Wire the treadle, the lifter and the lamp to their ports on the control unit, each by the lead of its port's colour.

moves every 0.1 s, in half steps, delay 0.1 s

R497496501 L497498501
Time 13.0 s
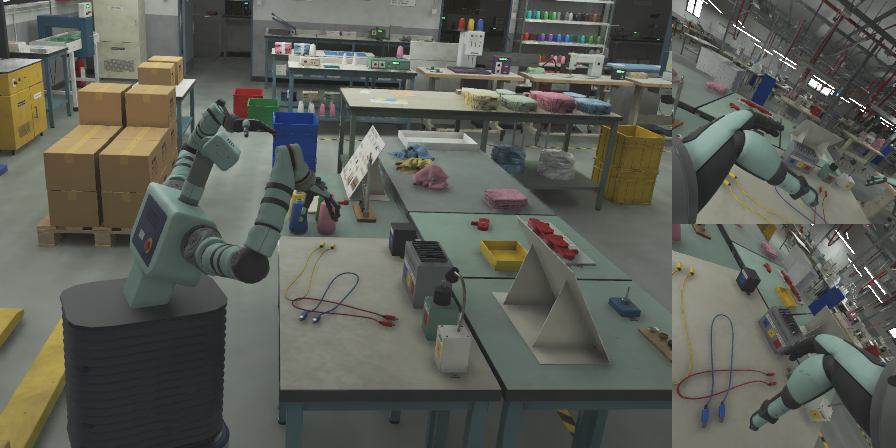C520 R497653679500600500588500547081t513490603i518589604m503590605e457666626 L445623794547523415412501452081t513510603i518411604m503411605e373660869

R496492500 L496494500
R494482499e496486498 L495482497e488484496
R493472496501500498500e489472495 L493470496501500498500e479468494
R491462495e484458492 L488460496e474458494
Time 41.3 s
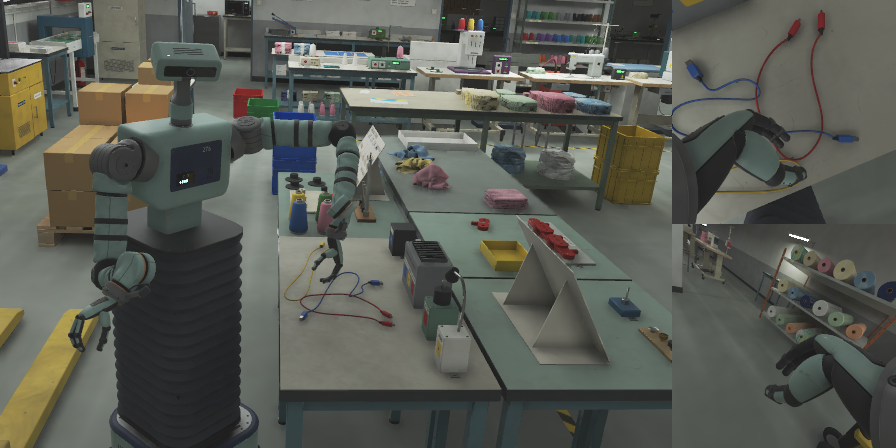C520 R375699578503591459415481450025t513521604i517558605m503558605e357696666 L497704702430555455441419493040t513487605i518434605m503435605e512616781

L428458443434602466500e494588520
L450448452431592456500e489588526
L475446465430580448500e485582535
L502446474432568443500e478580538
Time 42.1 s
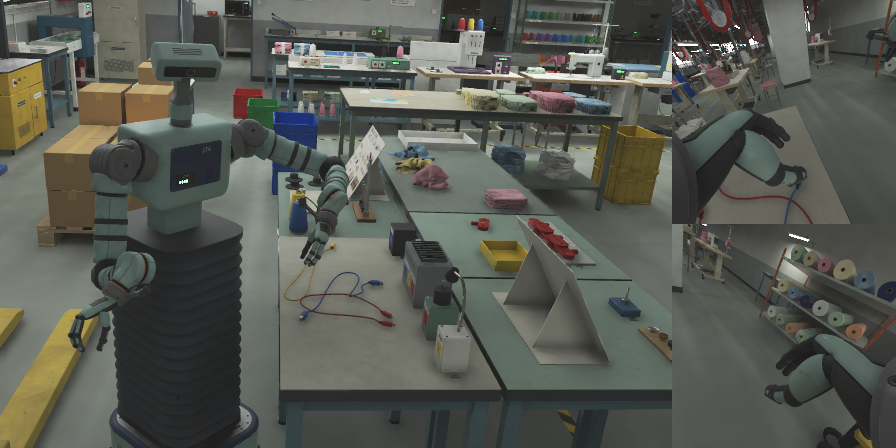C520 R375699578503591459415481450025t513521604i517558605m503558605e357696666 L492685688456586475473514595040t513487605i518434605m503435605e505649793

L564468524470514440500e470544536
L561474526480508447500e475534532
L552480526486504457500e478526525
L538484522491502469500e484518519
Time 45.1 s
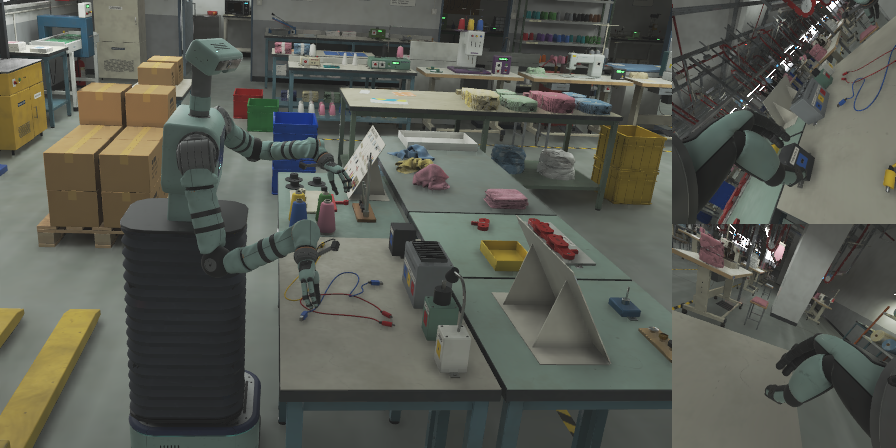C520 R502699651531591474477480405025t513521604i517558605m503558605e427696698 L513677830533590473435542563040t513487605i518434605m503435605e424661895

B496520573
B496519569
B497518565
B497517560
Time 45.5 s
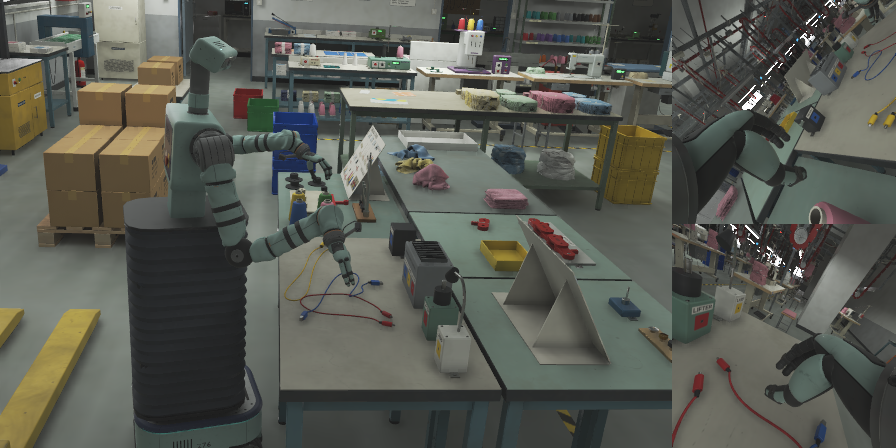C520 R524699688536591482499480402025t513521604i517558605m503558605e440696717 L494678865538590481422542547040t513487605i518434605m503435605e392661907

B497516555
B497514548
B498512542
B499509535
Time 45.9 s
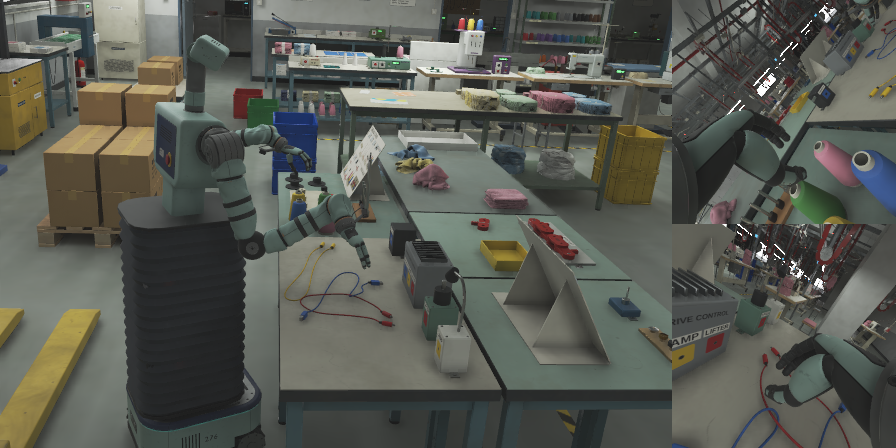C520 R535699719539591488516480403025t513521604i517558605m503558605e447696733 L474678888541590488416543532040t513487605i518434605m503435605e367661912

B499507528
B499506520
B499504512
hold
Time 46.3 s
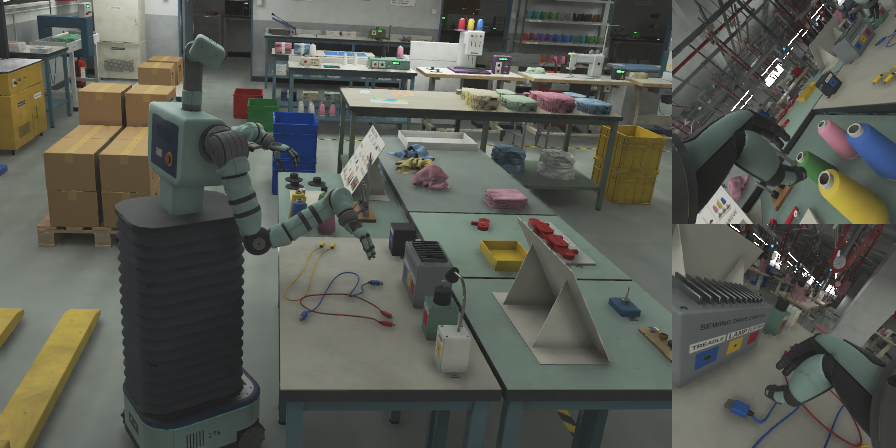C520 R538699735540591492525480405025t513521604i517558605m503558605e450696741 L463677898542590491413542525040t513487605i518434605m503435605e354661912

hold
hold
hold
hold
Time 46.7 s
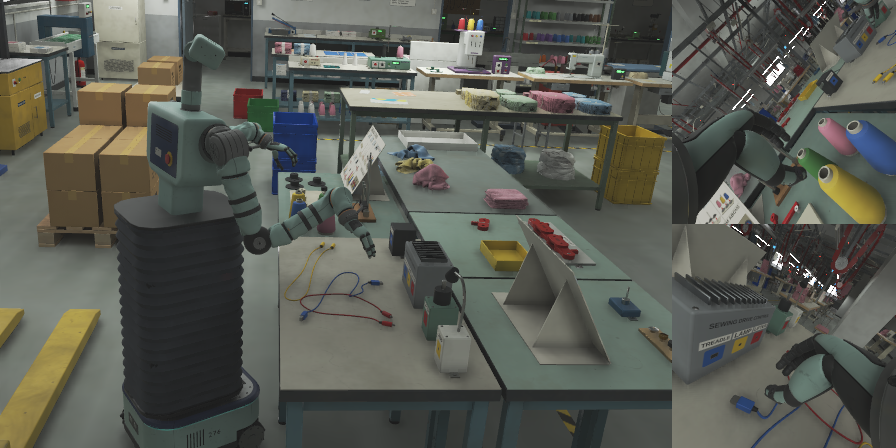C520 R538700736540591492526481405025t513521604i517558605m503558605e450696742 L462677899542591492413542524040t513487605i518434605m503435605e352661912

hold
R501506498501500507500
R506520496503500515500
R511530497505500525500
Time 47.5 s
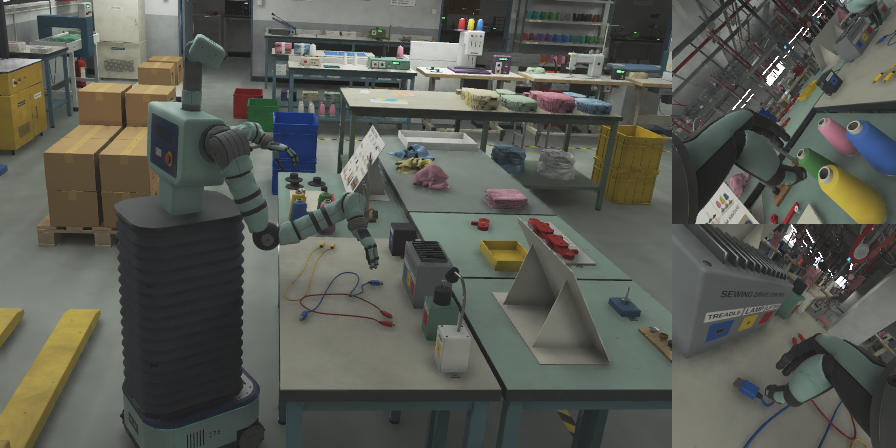C520 R541710735516599496529492405025t513521604i517558605m503558605e457693747 L462677899542591492413542524040t513487605i518434605m503435605e352661912

R507554495503500521500e524488492
R504542497502500510500
R499528497
R498514499
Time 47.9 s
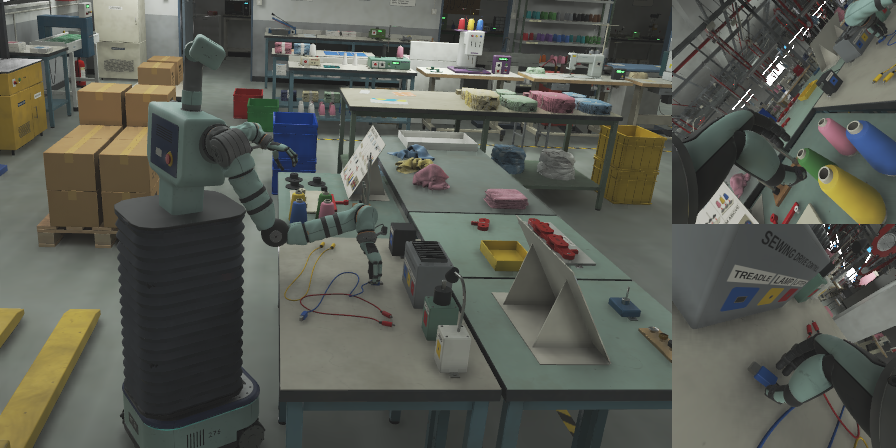C520 R542722735498600499530500404025t513521604i517558605m503558605e463691747 L462677898542591492413542524040t513487605i518434605m503435605e352661912

hold
hold
hold
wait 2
R497496501
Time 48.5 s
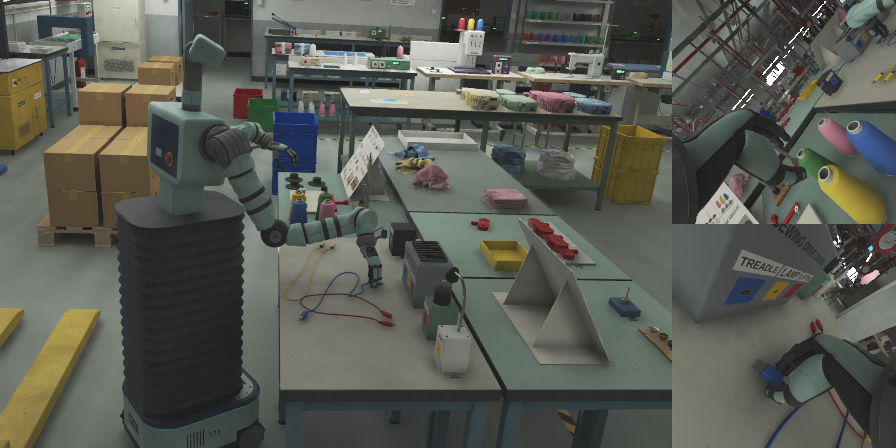C520 R542724735499600499530500404025t513521604i517558605m503558605e462691746 L462677899542591492413542524040t513487605i518434605m503435605e352661912

hold
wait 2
Rt500505500i500495500m500495500
R496498498
Rm500495500
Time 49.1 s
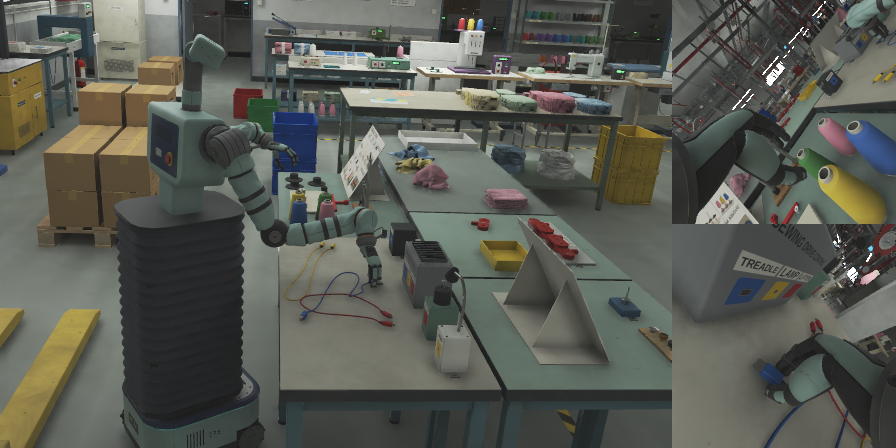C520 R542724735499600499530500405021t513523604i517556605m503556605e462691747 L462677899542591492413542524040t513487605i518434605m503435605e352661912

Rt500504500i500495500m500495500
R498496499t500504500i500496500m500496500
Rt500502500i500499500m500499500
Rt500506498i500496498m500499499
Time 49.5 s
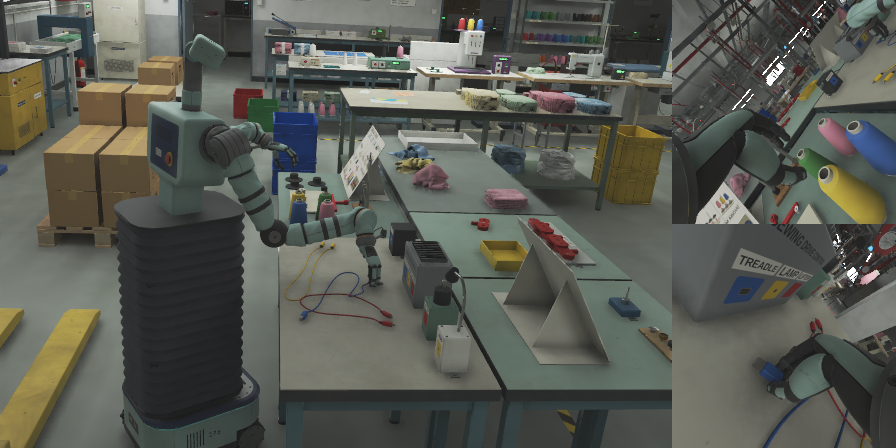C520 R542724735499600499530500405013t513526605i517552606m503551605e462691747 L462677898542591492413542524040t513487605i518434605m503435605e352661912

R498494499t501511496i500493497m500498498
R496480498t501512496i500492497
R496460498t502512496i500491497m500497499
R498436499500502500500
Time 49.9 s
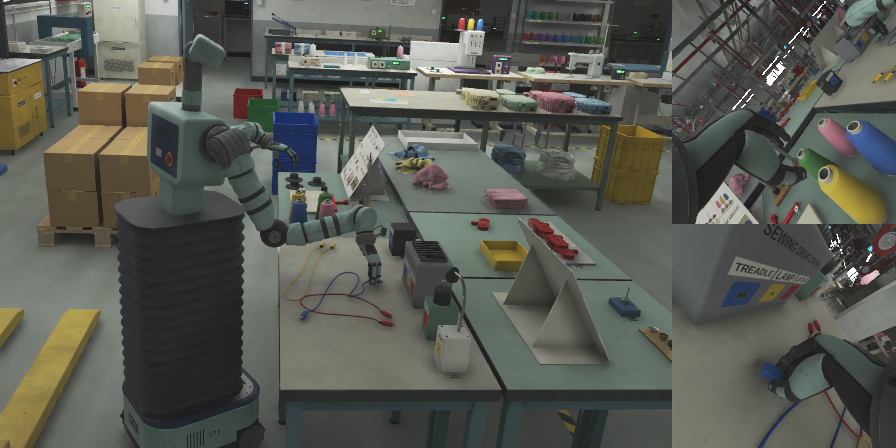C520 R542721735499600500530500405010t512528604i518552605m503550604e462691747 L462677898542591492413542524040t513487605i518434605m503435605e352661912

R497416501501504498500
R493400501501510494500e523486534
R487402498500516491500e522484536
R486456497502522487500
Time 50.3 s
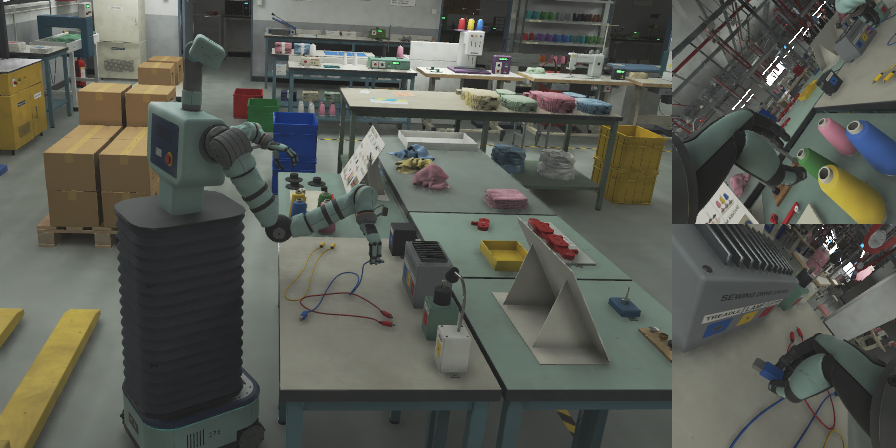C520 R541702735502600500524500403010t513529604i518552605m503550604e465689753 L462677899542591492413542524040t513487605i518434605m503435605e352661912

R489520499503526486500
R509560500501520489500
R529572501501510494500
R536554500
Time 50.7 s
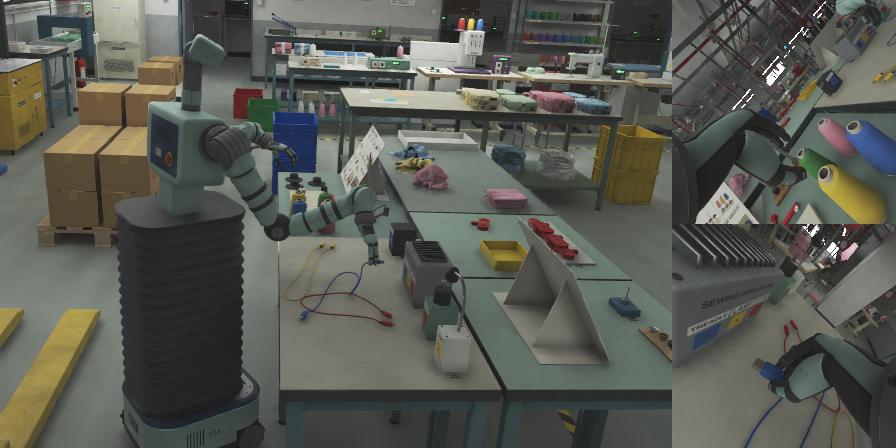C520 R542708735511599501509500400010t513529604i518552605m503550604e464690756 L462677899542590492413542524040t513487605i518434605m503435605e352661912

R531530500
R518510500501500498500
R506500501
R500496500
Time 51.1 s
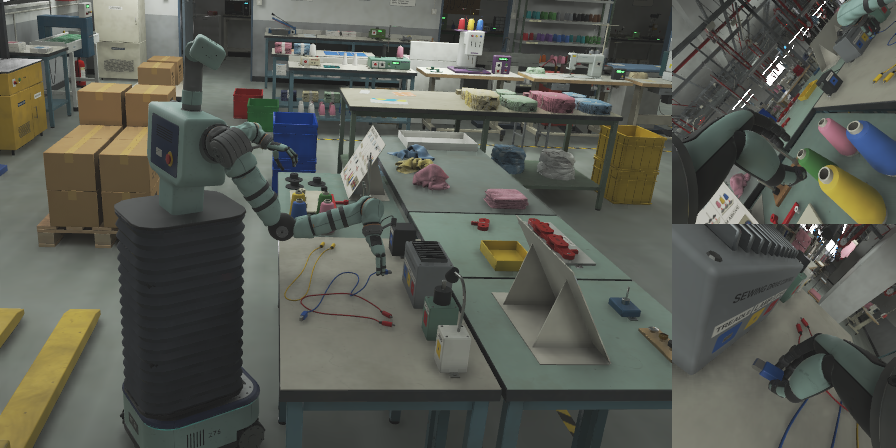C520 R548714736512599501508500400010t513529604i518552605m503550604e467688754 L462677898542591492413542524040t513487605i518434605m503435605e352661912

hold
hold
hold
R511498501499504497500
R521496502500510496500e525484499
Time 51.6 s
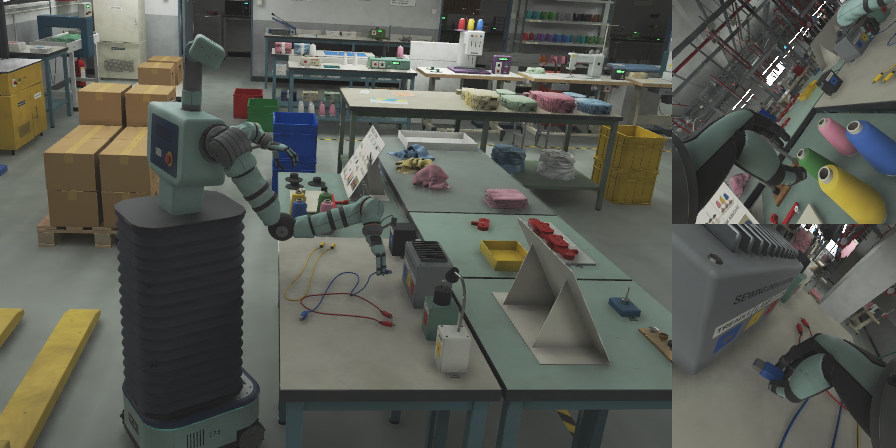C520 R548714736512599501508500400010t513529604i518552605m503550604e467688754 L462677898542591492413542524040t513487605i518434605m503435605e352661912

R529496506500514496500
R531496505498514495500t503511497i499490497m500497499
R527498505500512496500
R519496503500508496500
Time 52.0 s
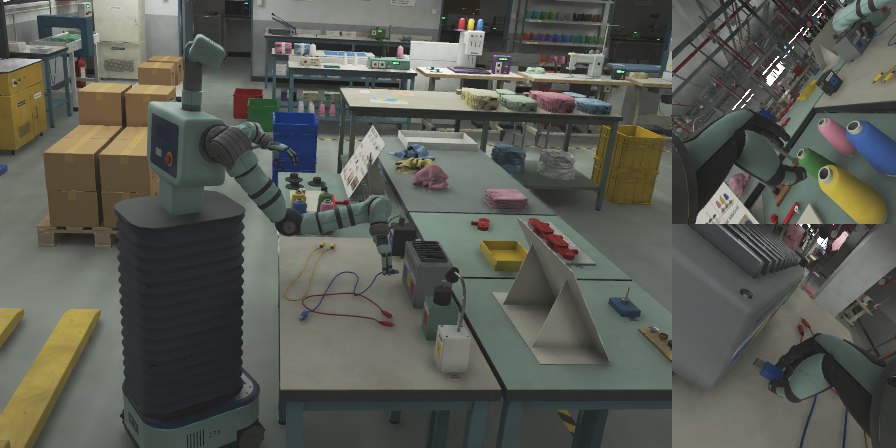C520 R554714737515599499499499400010t513529604i518552605m503549604e474683755 L462677898542591492413542524040t513487605i518434605m503435605e352661912

R509496500
R501496498501502498500
hold
hold
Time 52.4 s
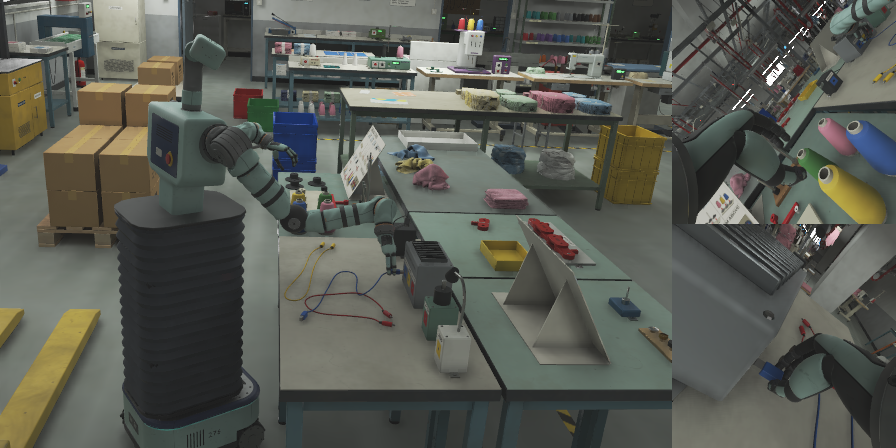C520 R557714737517599499495500400010t513528604i518551605m503549604e476681756 L462677898542591492413542524040t513487605i518434605m503435605e352661912

R500498500
hold
hold
hold
R499496497498496499500
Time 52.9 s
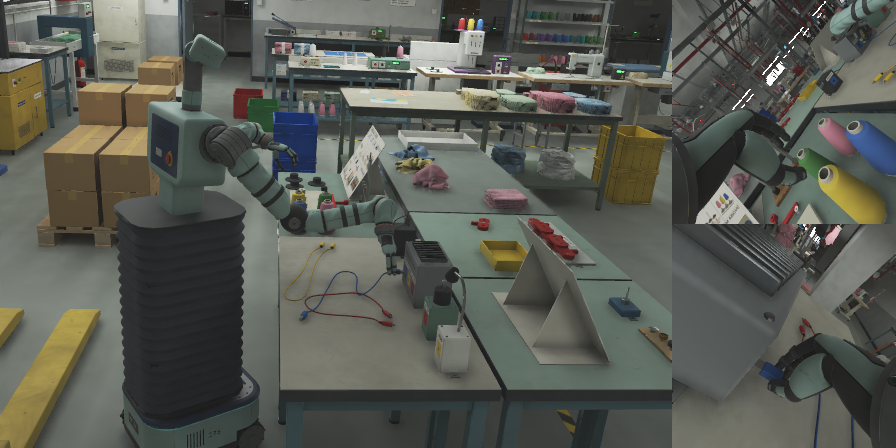C520 R557714737517598499495500400010t513528604i518551605m503549604e476681756 L462677899542591492413542524040t513487605i518434605m503435605e352661912

R501496498499494497500
R503496499
R504498500
R504498500
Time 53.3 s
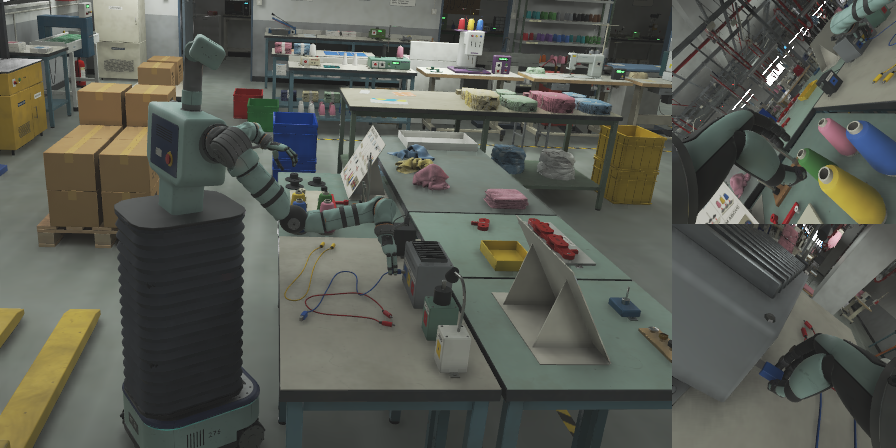C520 R558714737518598499497499400010t513528604i518551605m503549604e476681755 L462677898542591492413542524040t513487605i518434605m503435605e352661912

R503496499
R503496499
R503498499
R503498499
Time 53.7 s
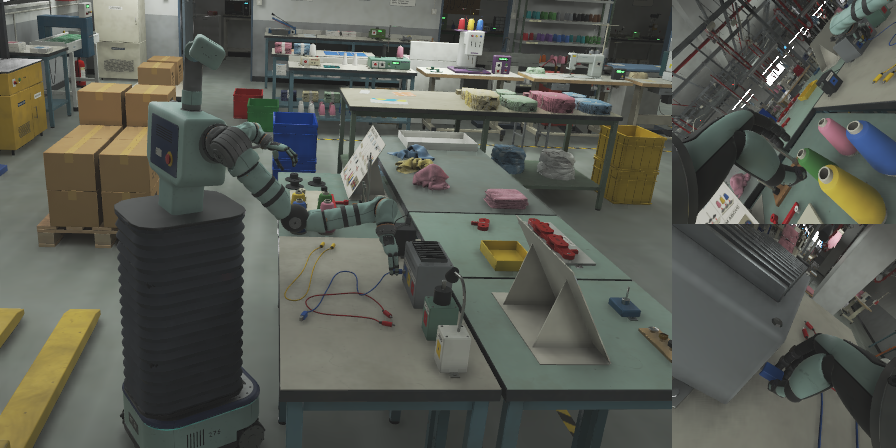C520 R559714737518598499497499400010t513528604i518551605m503549604e477680755 L462677899542590492413542524040t513487605i518434605m503435605e352661912

hold
hold
R502496501t504517494i499487495m501496498
R504496502t507532483i498477489m501490495
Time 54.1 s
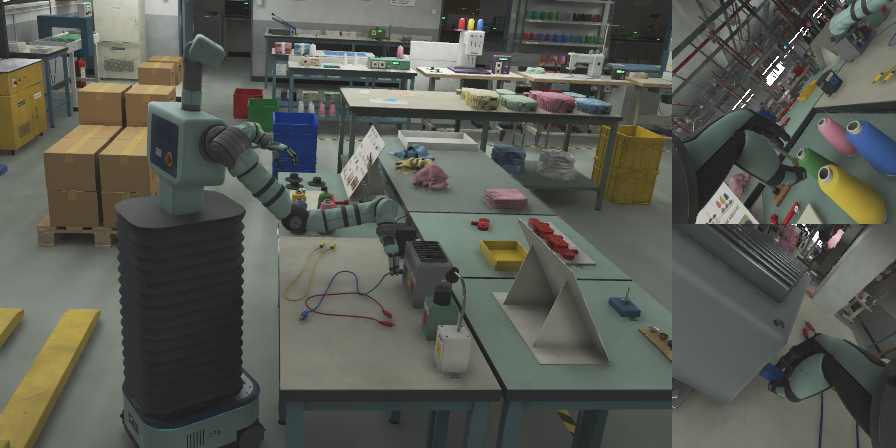C520 R559714737518598499497499400010t512528604i518551605m503549604e478680755 L462677898542590492413542524040t513487605i518434605m503435605e352661912

R504496502t509544467i498467480m501484491
R506498501500502500500t510544465i498466478m500484490
R506498501500506500500t509545465m500483491
R508498502500508500500t509544465i498465478
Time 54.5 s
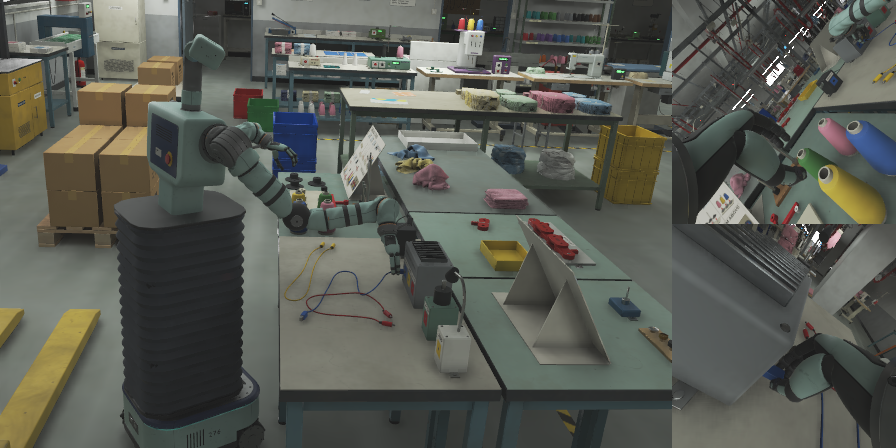C520 R560714737518598498496499400007t512531603i518551605m504549604e479679755 L462677899542590492413542524040t513487605i518434605m503435605e352661912

R512498504500506500500
R513496505501506498500t510545464m499481490
R512496506501508498500
R516498508501508498500
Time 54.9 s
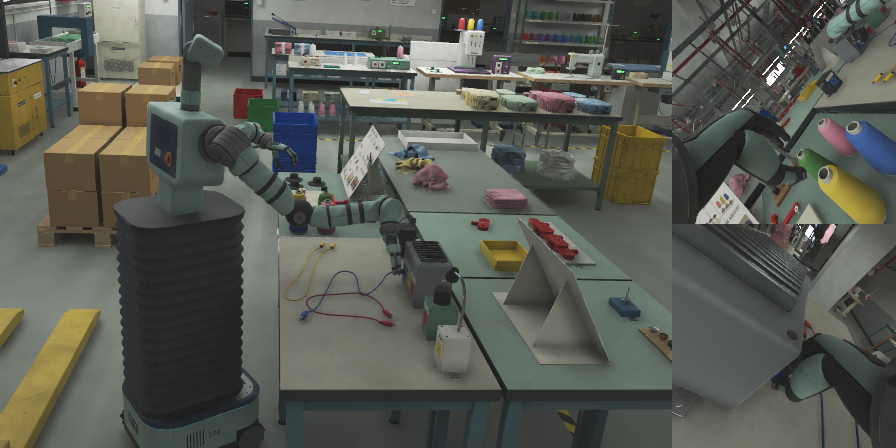C520 R561714738518598497490499401006t510532603i518552605m504550605e481677756 L461677898542590492413543524040t513487605i518434605m503435605e352661912

R516498508501506498500
R514496507501506498500i497462476m501479488
R513496505503504499500
R513496505503502499500
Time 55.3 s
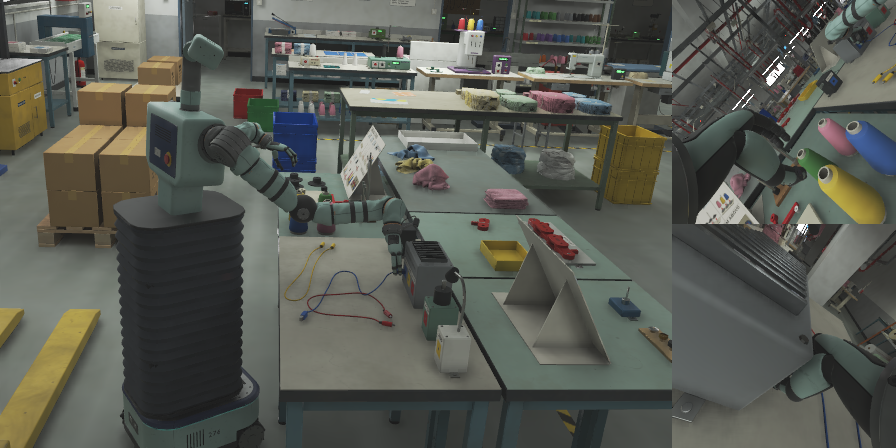C520 R562714738518598496484499401006t509533602i518553606m503550606e484673758 L461677898542590492413543524040t513487605i518434605m503435605e352661912

hold
hold
hold
R503496499501490498500
R496496495501482498500
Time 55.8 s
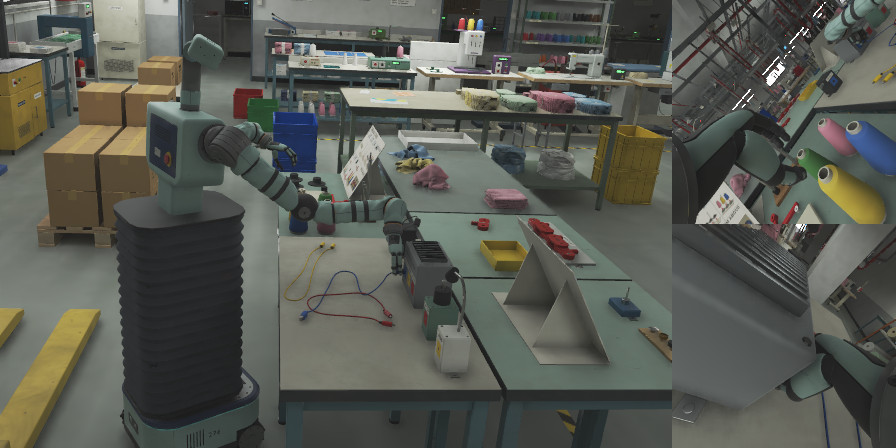C520 R563714739518598496483499401005t508534602i518553606m502551606e485672758 L461677898542590492413543524040t513487605i518434605m503435605e352661912

R494496495
R496496495500494500500
hold
hold
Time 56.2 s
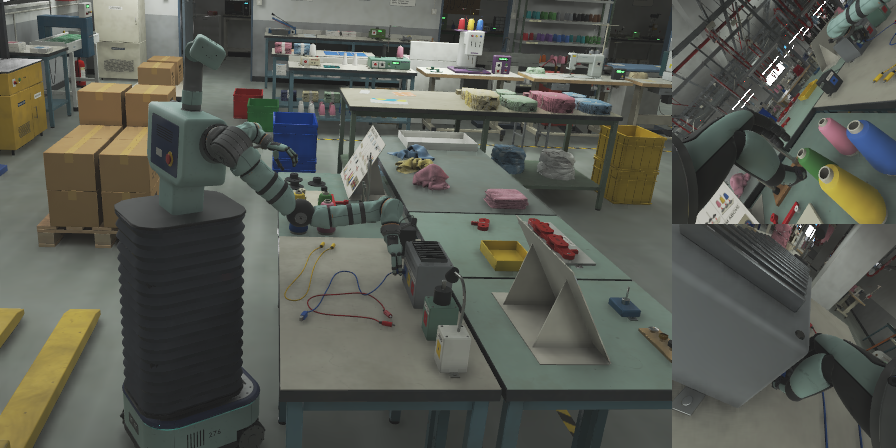C520 R562714738518598497491499400005t510533603i519553606m502549606e481677757 L462678899542591492413542524040t513487605i518434605m503435605e352661912

hold
hold
Rt510542467i497464478m502481488 Lt500495500i500505500m500504500
Rt507529483i498475488m501490493 Lt500494500m500505500
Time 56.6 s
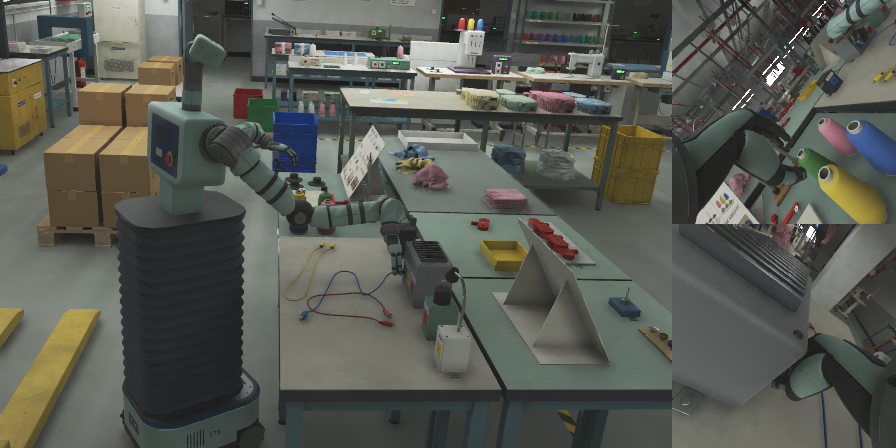C520 R562714738519598497492499400005t511533603i519553606m502549606e481677756 L462677899542591492413542524040t513487605i518434605m503435605e352661912

Rt503502499i499494497m501503498 Li500505500
Rt502488501i499505499m500509499 Lt500498500m500502500
Rt503487502m501509500 Lt500495499i500503500m500501500
Rt503487501i500506500m501508500 Lt500499500i500501500
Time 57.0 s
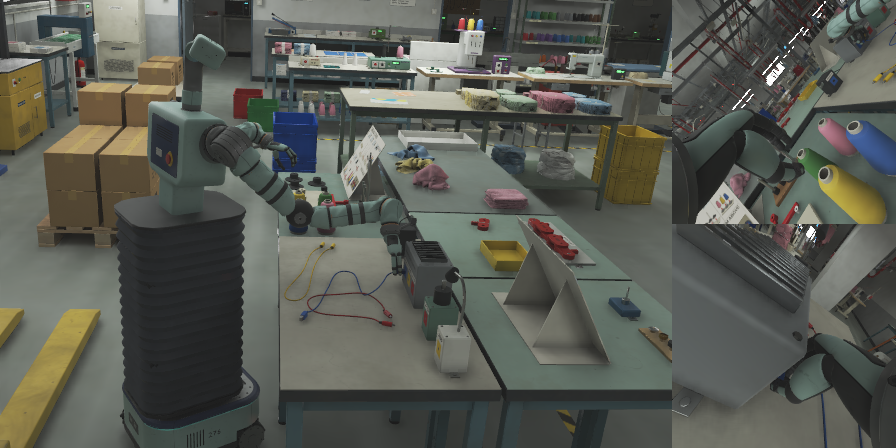C520 R562714738519598498492499400014t511527603i518555605m503554605e481677756 L462677898542591492413542524030t513482605i518440605m504439605e352661912

Rt501494501i500503500m501503500 Lt500497500i500502500
Rt500499500i500501500 Lt500493499i500505499m500503500
R496490500m500499500 L499496497t499500500i500501500m500499500
R487470500t499502500 L502494496498496499500m500502500
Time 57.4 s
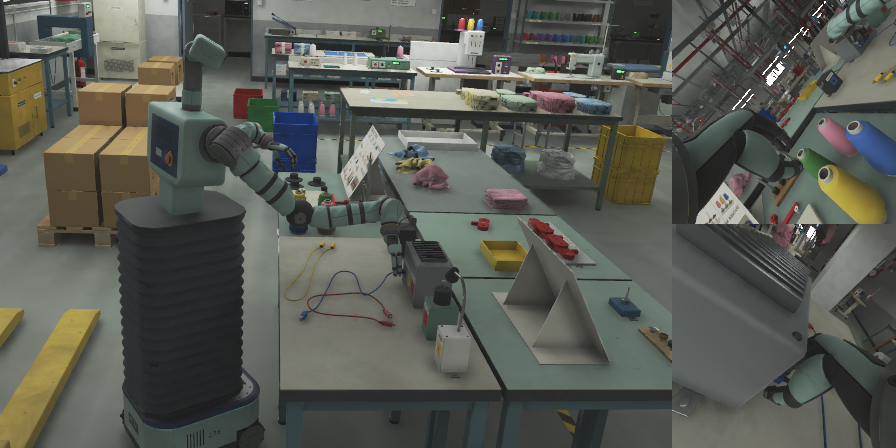C520 R562714738518598498492499400027t513519604i518559605m504559605e481677756 L462677898542591492413542524022t513477604i518443605m504441605e352661912

R470452502500498500500 L504492493497494501500
R440442508499490497500e453538512 L505490491497492501500
R427444516497480496500e436550508 L507488490496488500500
R437458535495464493500 L509486487496486500500
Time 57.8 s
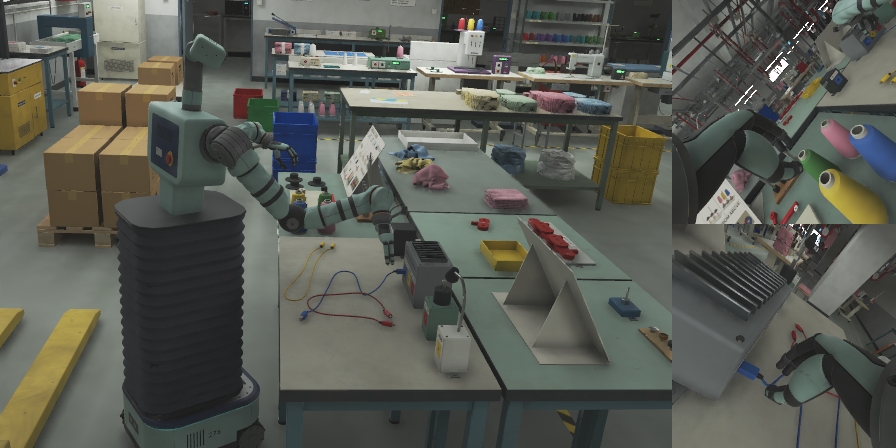C520 R553704739520598499498499400025t512521604i518559605m504558605e475682759 L463676897542591492411542518025t512479604i518442605m504442605e353662912

R457474550493452492500 L513484484495486502500
R469482556491448491500 L517480484493482501500
R474486556494446490500e454528458 L518480482493480501500
R475486554494446490500e458522450 L519480480493480501500
